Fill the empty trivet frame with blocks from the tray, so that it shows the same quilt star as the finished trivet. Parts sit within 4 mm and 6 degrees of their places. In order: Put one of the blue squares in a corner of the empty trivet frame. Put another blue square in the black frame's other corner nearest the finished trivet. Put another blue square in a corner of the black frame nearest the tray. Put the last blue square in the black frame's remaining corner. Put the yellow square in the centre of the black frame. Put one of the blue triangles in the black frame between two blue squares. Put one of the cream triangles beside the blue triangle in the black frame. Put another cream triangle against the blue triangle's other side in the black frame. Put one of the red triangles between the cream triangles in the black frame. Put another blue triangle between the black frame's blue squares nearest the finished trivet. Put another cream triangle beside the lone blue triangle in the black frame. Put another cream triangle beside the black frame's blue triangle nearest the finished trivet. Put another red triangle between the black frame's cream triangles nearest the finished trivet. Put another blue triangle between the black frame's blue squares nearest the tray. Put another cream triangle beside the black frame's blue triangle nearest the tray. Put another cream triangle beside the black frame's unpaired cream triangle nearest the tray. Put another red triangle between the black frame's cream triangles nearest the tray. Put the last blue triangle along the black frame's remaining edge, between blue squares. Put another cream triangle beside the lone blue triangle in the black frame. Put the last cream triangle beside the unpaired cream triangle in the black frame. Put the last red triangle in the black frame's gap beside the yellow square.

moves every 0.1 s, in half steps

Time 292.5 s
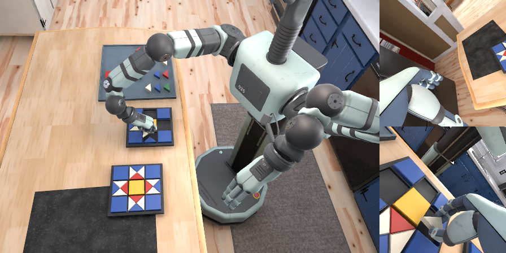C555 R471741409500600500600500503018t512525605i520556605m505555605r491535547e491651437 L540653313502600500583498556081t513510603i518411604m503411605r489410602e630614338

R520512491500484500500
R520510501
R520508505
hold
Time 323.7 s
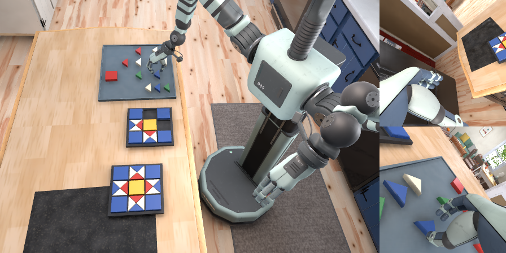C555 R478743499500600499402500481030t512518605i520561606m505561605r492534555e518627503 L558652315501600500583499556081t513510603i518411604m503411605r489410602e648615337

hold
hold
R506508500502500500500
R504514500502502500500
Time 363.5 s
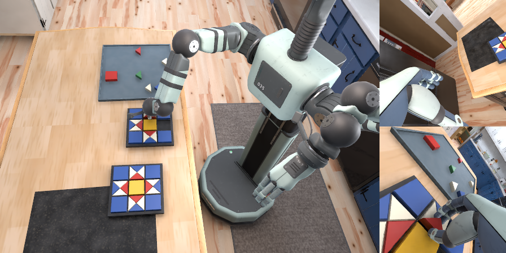C555 R474744434500600501492499600017t513523604i520552605m505553605r492536547e512648435 L558651315501600500583499556081t513510603i518411604m503411605r489410602e648615337

Rt500499500i500499500m500499500
Ri500501500m500501500
hold
Rt501500500i500502500m500502500
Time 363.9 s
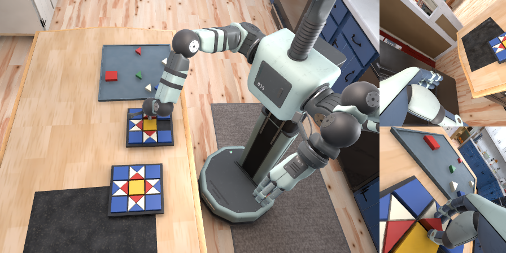C555 R474744434500600501492499600020t513521604i521554605m505554605r492536547e512648435 L558652315501600500583499556081t513510603i518411604m503411605r489410602e648615337

Rt500499500m500502500
Rt500497500i500504500m500504500
hold
Rt500499500m500502500
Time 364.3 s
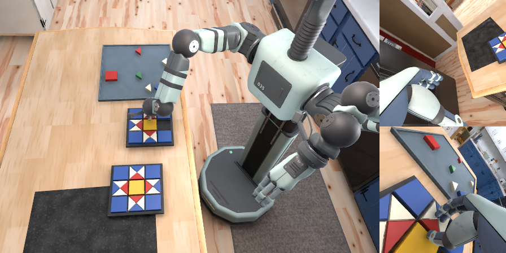C555 R474744434500600501492499600026t513519604i521558605m505558605r492536547e512648435 L558652315501600500583499556081t513510603i518411604m503411605r489410602e648615337

Rt500501500i500501500
R506500502i500499500
R506496502i500499500
R506492502i500501500m500501500r500500501
R506488502r500499504
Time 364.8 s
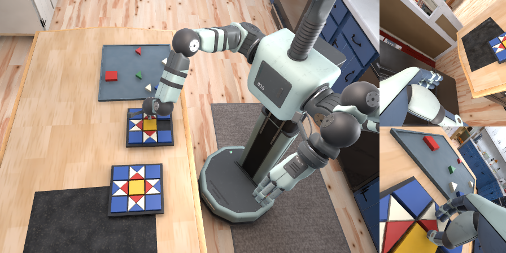C555 R473743434500600501492499600026t513520604i521558605m505559605r492536548e512647436 L558652315501600500583499556081t513510603i518411604m503411605r489410602e648615337

R506488506502496500500
R506492514500488500500i499501500r500499505
R509496526500476500500r500499504
R511498542500462500500r500499504
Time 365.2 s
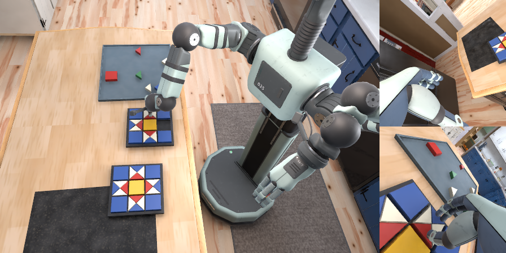C555 R474742437500600501479499598026t513520604i520559605m505559605r492534554e512643438 L558652315501600500583499556081t513510603i518411604m503411605r489410602e648615337

R512500554500448500500
R514500564500438500500
R516500567500432500500
R516500569500430500500
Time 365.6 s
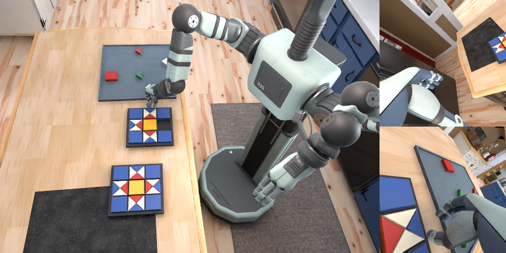C555 R476742451500600501437500578026t513520604i520559605m505559605r492534555e511634449 L558651315501600500583499556081t513510603i518411604m503411605r489410602e648615337

R514500568500430500500
R514500568500430500500
R514500566498432502500
R514502564498434502500e497490636
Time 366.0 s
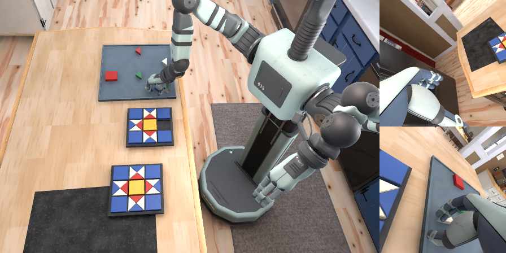C555 R478742465500600500407501537026t513520604i520559605m505559605r492534555e510628467 L558652315501600500583499556081t513510603i518411604m503411605r489410602e648615337

R514500562500438502500e511492642
R512500556500442502500e525500649
R510502546500450502500e533514639
R507504532502464502500e526522601
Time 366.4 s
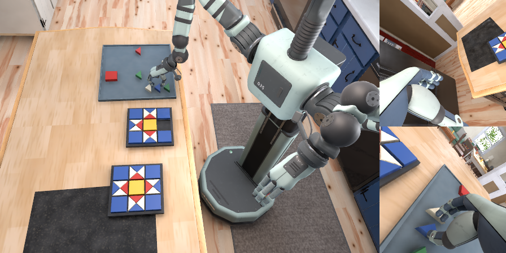C555 R480742476500600499400500500026t513520604i520559605m505559605r492534555e515626497 L558651315501600500583499556081t513510603i518411604m503411605r489410602e648615337

R507506518502478502500e510520552
Re499514522
R504504500500496500500
hold
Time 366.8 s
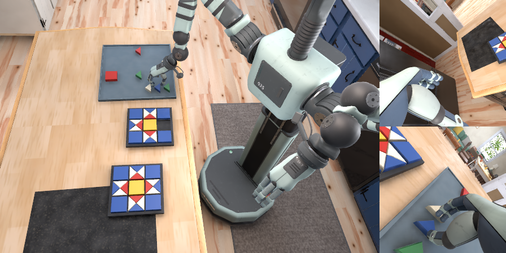C555 R480743478500600500400500493026t513520604i520559605m505559605r492534555e518628505 L558652315501600500583499556081t513510603i518411604m503411605r489410602e648615337

hold
hold
R504506502502500500500
R504514502
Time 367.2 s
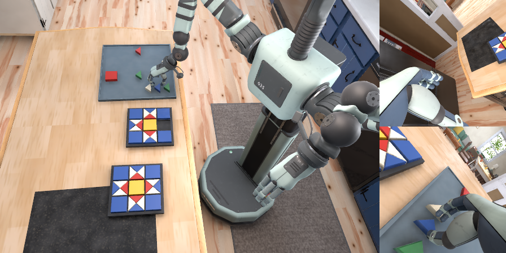C555 R480744478500600500400500493026t513520604i520559605m505559605r492534555e518629505 L558651315501600500583499556081t513510603i518411604m503411605r489410602e648615337

R504518502
R504520502500502500500
R504518500
R504514500500500500500
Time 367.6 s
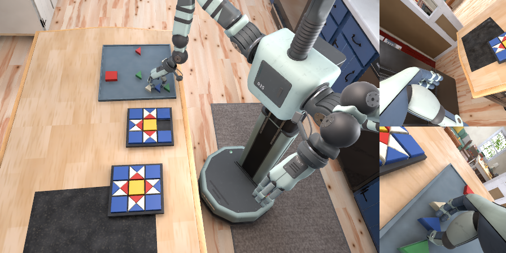C555 R480747478500600500400500494026t513520604i520559605m505559605r492534555e515632505 L558652315501600500583499556081t513510603i518411604m503411605r489410602e648615337

R504508500
hold
hold
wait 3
Rt500503500i500496500m500497500
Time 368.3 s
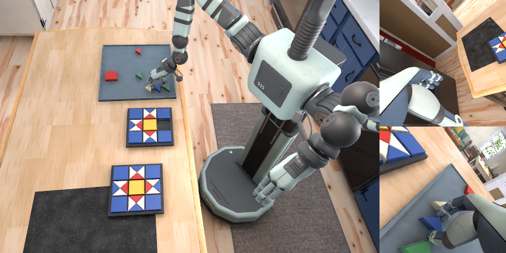C555 R480748478500600500400500494026t513520604i520559605m505559605r492534555e515633505 L558652315501600500583499556081t513510603i518411604m503411605r489410602e648615337

Rt500504500i500495500m500495500
Rt500504500i500495500m500495500
Rt500504500i500494500m500495500
Rt500501500i500498500m500499500
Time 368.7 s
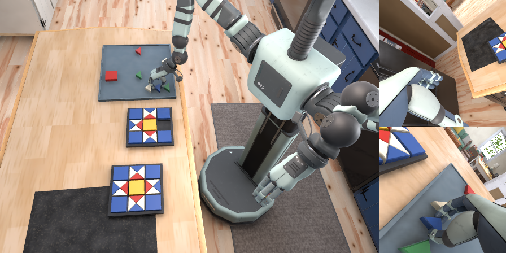C555 R480748478500600500400500494020t513522605i520554606m505555606r492534555e515633505 L558652315501600500583499556081t513510603i518411604m503411605r489410602e648615337

Rt500506499i500497499m500498499r500500499
Rt500509497i499497498m500497498r500500497
hold
R504498500t501509498i499494499m500495499
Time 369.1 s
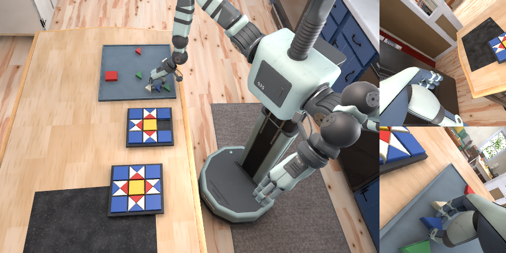C555 R480748478500600500400500494018t513523604i520554605m505554605r492534554e515633505 L558652315501600500583499556081t513510603i518411604m503411605r489410602e648615337

R504490500m500495499r500500498
R504480500r500500498
R506472500t501509498r500500498
R506470492
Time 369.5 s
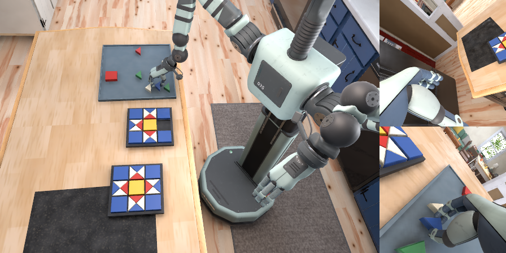C555 R480745478500600500400500494018t513523604i520553606m505554605r492534551e517629504 L558652315501600500583499556081t513510603i518411604m503411605r489410602e648615337

R503472480r500500498
R503480458500498500500
R504490434
R507498412r500501498
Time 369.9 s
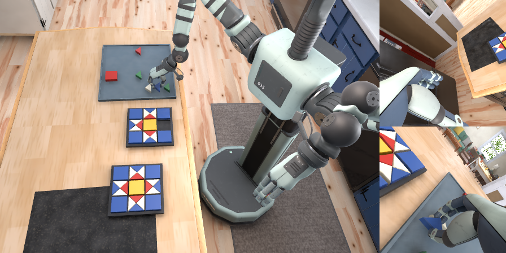C555 R480740472500600500400500493018t513523604i520553606m505554605r492534549e516625495 L558651315501600500583499556081t513510603i518411604m503411605r489410602e648615337

R512502396500498500500
R520502387500498500500
R530500387500498500500
R540500391500498498500r499501500
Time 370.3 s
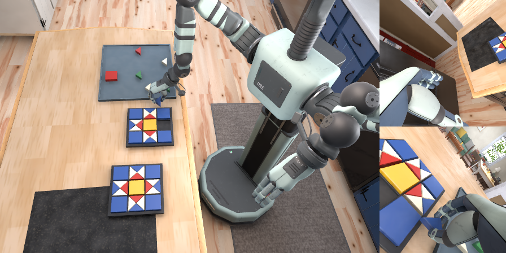C555 R481740451500600501400500491018t513523604i520553606m505553605r492535547e512625467 L558652315501600500583499556081t513510603i518411604m503411605r489410602e648615337

R546502394498498500500
R547502406498498500500
R543504422
R536506443
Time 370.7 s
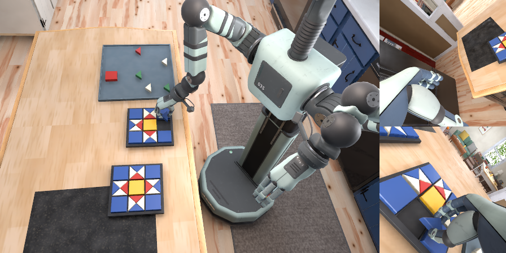C555 R491740428500600500401500489018t513523604i520553606m505553605r491535547e519626445 L558651315501600500583499556081t513510603i518411604m503411605r489410602e648615337

R527508465
R515506483
R510506494
Rt502510498i499495498r500501499
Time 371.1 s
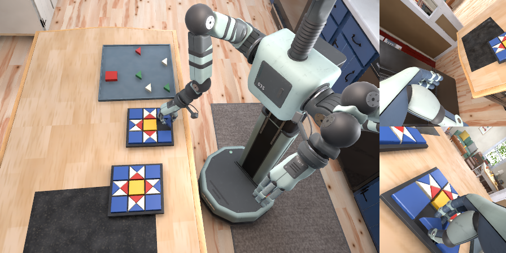C555 R494741423500600500401500490018t513523604i520553606m505553605r491535547e521627439 L558651315501600500583499556081t513510603i518411604m503411605r489410602e648615337

hold
hold
hold
hold
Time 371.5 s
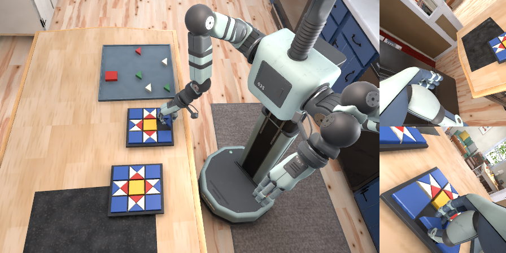C555 R494741423500600500401500489017t513523605i520554605m505553605r491536546e521627439 L558652315501600500583499556081t513510603i518411604m503411605r489410602e648615337

hold
R506502498
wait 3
R502506498502494498500
R498510498502488498500
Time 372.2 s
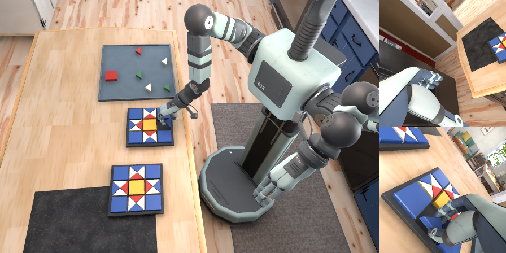C555 R493742423501600501401501486017t513523605i520554605m505553605r491536546e520627439 L558652315501600500583499556081t513510603i518411604m503411605r489410602e648615337

R498514500502492498500
R504518500e471522521
R506518498e475524515
R508516498
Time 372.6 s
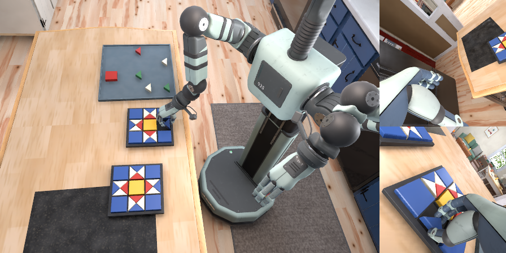C555 R492746423502600501401502484017t513523605i520554605m505553605r491536546e517630441 L558652315501600500583499556081t513510603i518411604m503411605r489410602e648615337

R510512498
R512508500
hold
hold
hold
